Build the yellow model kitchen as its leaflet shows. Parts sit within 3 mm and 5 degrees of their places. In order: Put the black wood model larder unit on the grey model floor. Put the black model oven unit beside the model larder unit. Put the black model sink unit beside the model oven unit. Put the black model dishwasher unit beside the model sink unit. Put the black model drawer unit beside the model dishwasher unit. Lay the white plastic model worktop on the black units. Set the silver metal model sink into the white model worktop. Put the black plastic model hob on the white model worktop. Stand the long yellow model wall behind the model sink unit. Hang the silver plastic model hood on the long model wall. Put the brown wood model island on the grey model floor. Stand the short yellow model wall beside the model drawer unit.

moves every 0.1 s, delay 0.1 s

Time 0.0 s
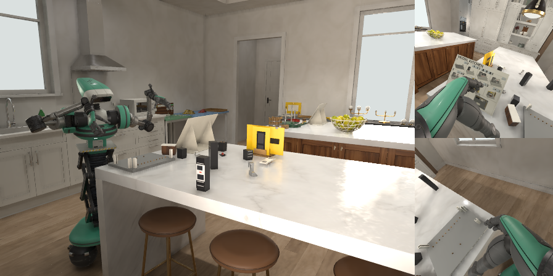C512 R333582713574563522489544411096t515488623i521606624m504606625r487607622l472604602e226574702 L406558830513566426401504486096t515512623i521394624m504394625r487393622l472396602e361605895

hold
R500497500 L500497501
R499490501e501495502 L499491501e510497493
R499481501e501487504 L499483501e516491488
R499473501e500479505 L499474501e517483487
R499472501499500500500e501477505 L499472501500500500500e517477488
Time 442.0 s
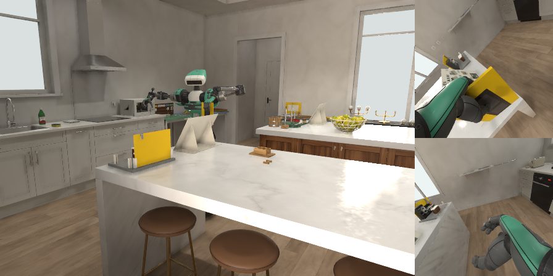C512 R351568972543565437417501445060t516509625i524584625m506584625r490540566l478539559e361545999 L500573902503600501574497567000t518459623i523443623m504445622r487437622l472436609e581527973

B518482500
B527474500
B534467500
B539461500
B542457500
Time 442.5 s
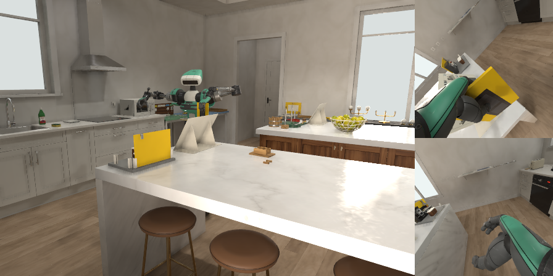C512 R330568966543565437417501445060t516509625i524584625m506584625r490540566l478539559e343545999 L478573897503600501574498567000t518459623i523443623m504445622r487437622l472436609e562527969

B544457500
B544457500
B543458501
B540460500
B535465500
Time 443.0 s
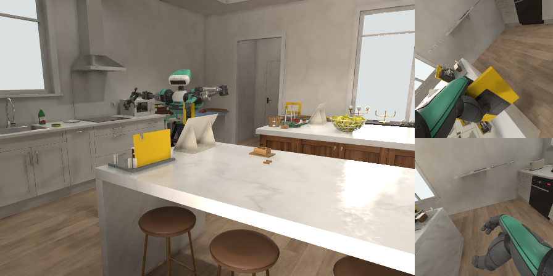C512 R303568959543565437417501445060t516509625i524584625m506584625r490540566l478539559e313545999 L452573890503600501574497567000t518459623i523443623m504445622r487437622l472436609e532527962

B529471500
B522478500
B515486500
B507494500
B505498501
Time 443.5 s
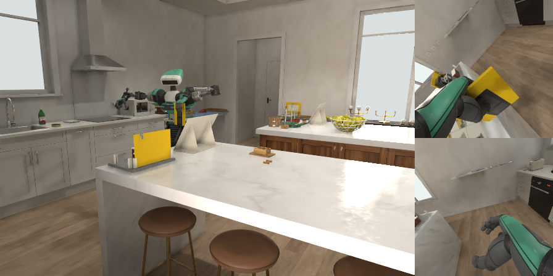C512 R288568956543565437417501445060t516509625i524584625m506584625r490540566l478539559e299545999 L437573887503600501574497567000t518459623i523443623m504445622r487437622l472436609e518527958

B508497500
B516494500
B523492501
B530490501
B535488501
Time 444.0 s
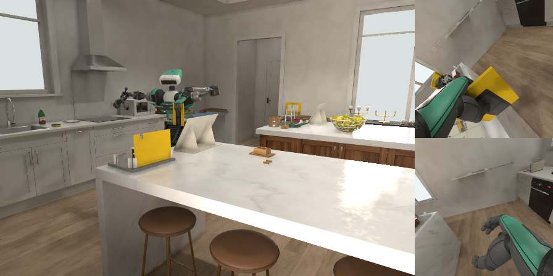C512 R283568951543565437417501444060t516509625i524584625m506584625r490540566l478539559e291545999 L432573882502600501574498567000t518459623i523443623m504445622r487437622l472436609e511527953

B539487501
B542486502
B545485502
B546485502
B547485501
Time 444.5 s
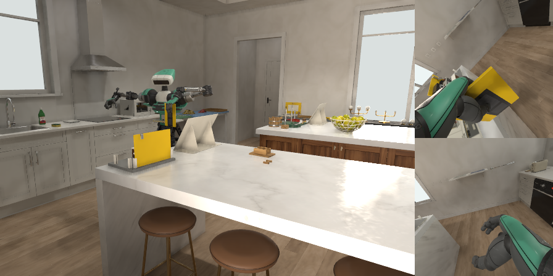C512 R265568935543565437417501444060t516509625i524584625m506584625r490540566l478539559e273545999 L415573867502600501574498567000t518459623i523443623m504445622r487437622l472436609e494527939

B546485501
B544485501
B540486502
B536488502
B532489501
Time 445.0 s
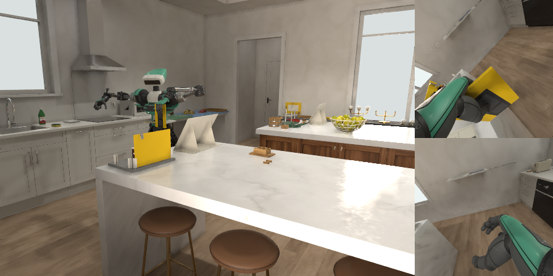C512 R248568920544565438418501443060t516509625i524584625m506584625r490540566l478539559e256545999 L397573852503600501573497568000t518459623i523443623m504445622r487437622l472436609e477527925

B526491501
B520493501
B513496501
hold
B504500500
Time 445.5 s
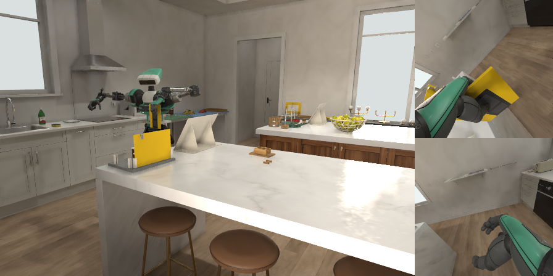C512 R240568913544565438418501443060t516509625i524584625m506584625r490540566l478539559e248545999 L390573846503600501573497568000t518459623i523443623m504445622r487437622l472436609e469527919

B508500501
B515499502
B522498503
B529497503
B535497504
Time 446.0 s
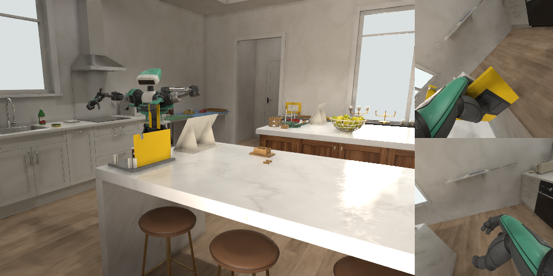C512 R237568906544565438418501443060t516509625i524584625m506584625r490540566l478539559e243545999 L387573840502600501573498569000t518459623i523443623m504445622r487437622l472436609e465527913

B539497505
B542497506
B544496506
B545496506
B546496506
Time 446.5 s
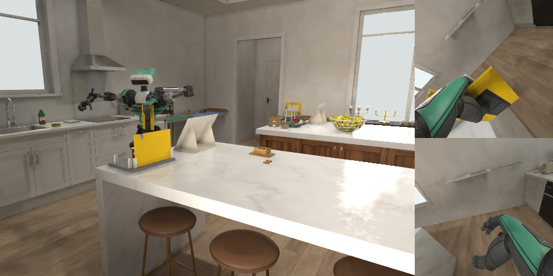C512 R226568886545565439419501441060t516509625i524584625m506584625r490540566l478539559e229545999 L377573823502600501571498570000t518459623i523443623m504445622r487437622l472436609e454527897

B546497506
B545497506
B542497505
B538497505
B533497504
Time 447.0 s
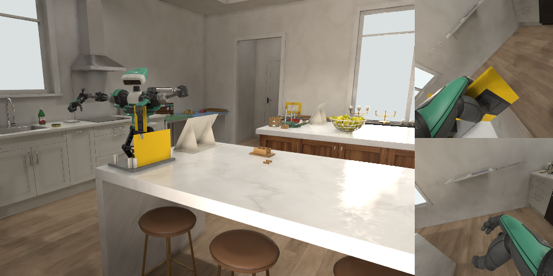C512 R214568865547565440420501440060t516509625i524584625m506584625r490540566l478539559e216545994 L367573805502600501570497571000t518459623i523443623m504445622r487437622l472436609e443527881

B528497504
B522498503
B516499502
B508500501
B504500501
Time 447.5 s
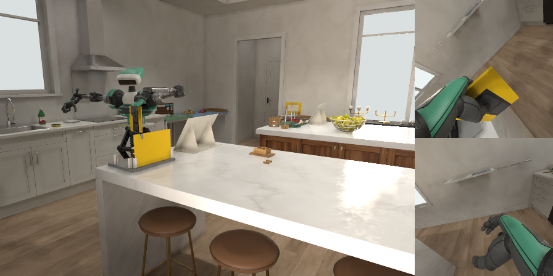C512 R209568855547565440421501439060t516509625i524584625m506584625r490540566l478539559e209545984 L362573796503600501569497572000t518459623i523443623m504445622r487437622l472436609e437527873

B505503502
B512506504
B519510507
B526513510
B531516512
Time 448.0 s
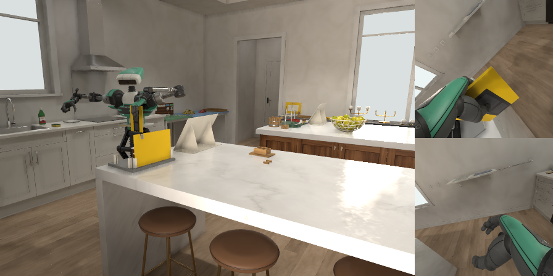C512 R211568844548565441422501437060t516509625i524584625m506584625r490540566l478539559e208545975 L365573789502600501568498574000t518459623i523443623m504445622r487437622l472436609e438527868

B536518514
B540520515
B543522516
B545523517
B546524518
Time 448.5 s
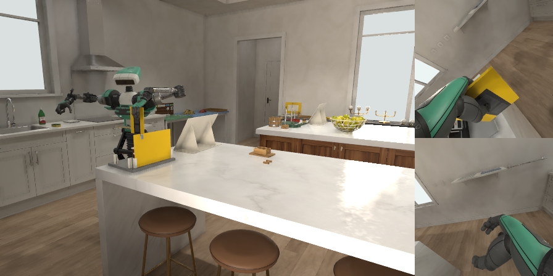C512 R215568817551565444426501433060t516509625i524584625m506584625r490540566l478539559e206545945 L372573770502600501564498577000t518459623i523443623m504445622r487437622l472436609e441527851

B547524518
B546524518
B544523517
B541522516
B538520515
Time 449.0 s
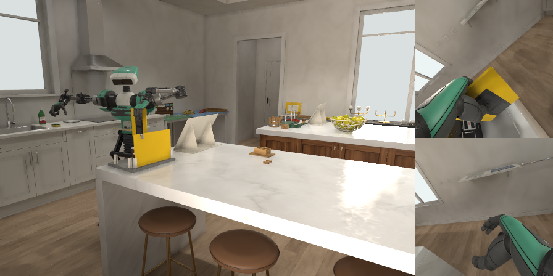C512 R222568784555565447430501429060t516509625i524584625m506584625r490540566l478539559e205545912 L382573746502600502559497581000t518459623i523443623m504445622r487437622l472436609e446527833

B534518513
B529515511
B523511509
B517508507
B510505504
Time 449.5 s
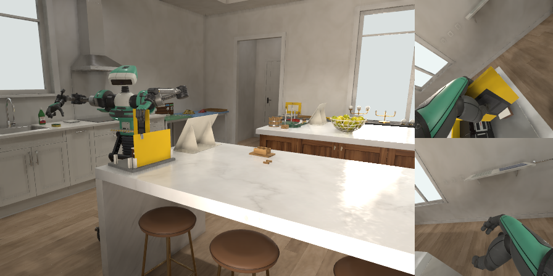C512 R228568764557565449433501426060t516509625i524584625m506584625r490540566l478539559e205545892 L389573733502600502556497583000t518459623i523443623m504445622r487437622l472436609e449527822

hold
hold
hold
hold
hold
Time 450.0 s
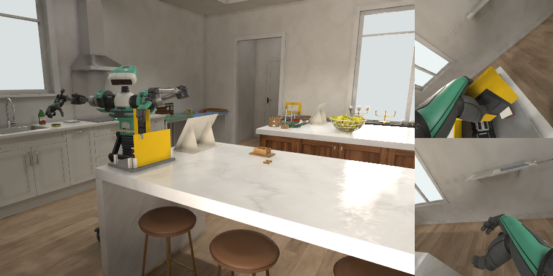C512 R228568764557565449433501426060t516509625i524584625m506584625r490540566l478539559e205545891 L389573733502600501556498583000t518459623i523443623m504445622r487437622l472436609e449527821

hold
hold
hold
hold
L500485501
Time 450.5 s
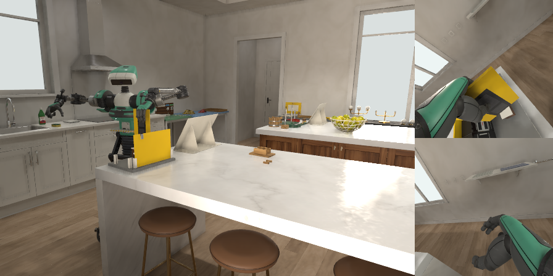C512 R228568764557565449433501426060t516509625i524584625m506584625r490540566l478539559e205545891 L389573733502600502556497583000t518459623i523443623m504445622r487437622l472436609e449527821

L499471499
L498458495
L496457491500501500500
L495471486
L494489481500502500500e493547455
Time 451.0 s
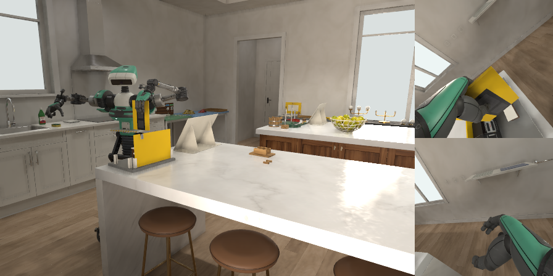C512 R228568764557565449433501426060t516509625i524584625m506584625r490540566l478539559e205545891 L387556729503600501557498582000t518459623i523443623m504445622r487437622l472436609e449533812

L495499478e485566447
L495501477e476564448
L492500476500501500500e473541457
L487501466501503500500e468523458
L483500455500504499500
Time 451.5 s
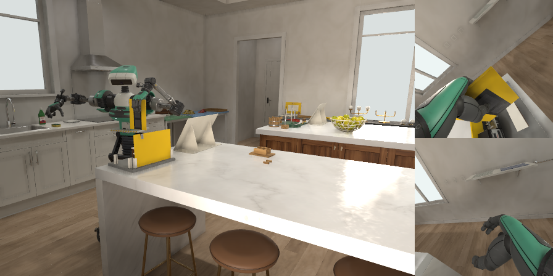C512 R228568764557565449433501426060t516509625i524584625m506584625r490540566l478539559e205545891 L383556714502600502560498580000t518459623i523443623m504445622r487437622l472436609e438558788

L480499448500504499500
L480500446500504499500
L481501445499504499500
L482505447499504499500
L484514451498504500500
